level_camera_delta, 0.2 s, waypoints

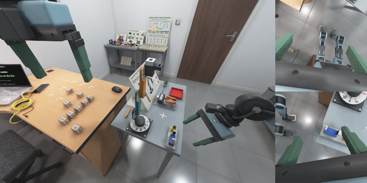R 224 385 209, -56 83 6, -13 -15 98, 80. L -172 106 197, 0 100 0, 99 0 -13, 110. Base. Camera 585, 0 62 78, 100 0 0

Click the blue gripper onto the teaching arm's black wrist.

R503530506496516507500 L500500500 B500500500
